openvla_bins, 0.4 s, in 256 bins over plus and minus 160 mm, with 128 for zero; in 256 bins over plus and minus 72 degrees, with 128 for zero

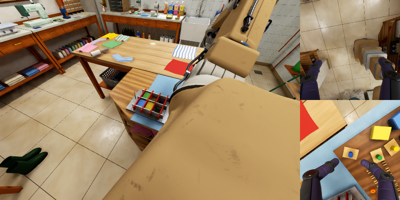R 342 -177 705, 0 64 77, 52 66 -55, 50, tips 0 -34 146, 0 33 147. L -443 307 39, 0 64 77, 50 -67 55, 126, tips 0 75 146, 0 -74 147. Base. Head -60 50. Camera 566, 0 -64 -77

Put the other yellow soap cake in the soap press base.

126 127 129 128 128 128 101 128 128 128 128 128 128 125 128 129 128 128 128 255 128 128 128 128 128 128 109 126 128 128 128
